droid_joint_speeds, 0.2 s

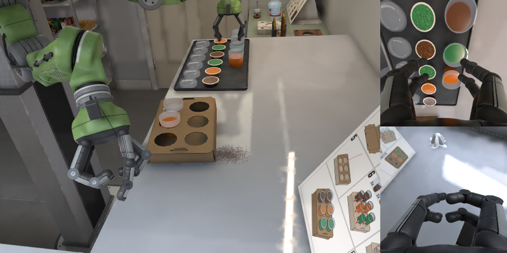R joints 36 -34 56 90 139 83 -91, 411 -528 181, 36 -61 -71, -87 -50 0, 0, tips 0 0 147, 18 11 108, -18 11 108, -18 -11 108. L joints 27 11 39 55 131 133 -74, 517 414 106, 0 -1 -100, 100 2 0, 64, tips 19 40 146, 18 -40 147, -18 -40 146, -18 40 147. Torso joints 825. Base. Camera 618 -856 545, -20 80 -56, 98 17 -9

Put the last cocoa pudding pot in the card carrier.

[0.00, 0.00, 0.00, 0.00, 0.00, 0.00, 0.00, 1.00, 0.000, 0.000, 0.000, 0.000, 0.000, 0.000, 0.000, 0.000, 0.000, 0.000, 0.000, 0.000, 0.37, 0.89, -0.54, -0.64, 0.32, -0.47, -0.10, 0.49, 0.000, 0.000, 0.000, 0.000, 0.000, 0.000, 0.000, 0.000, 0.000, 0.000, 0.000, 0.000, 0.000, 0.000, 0.000, 0.00]
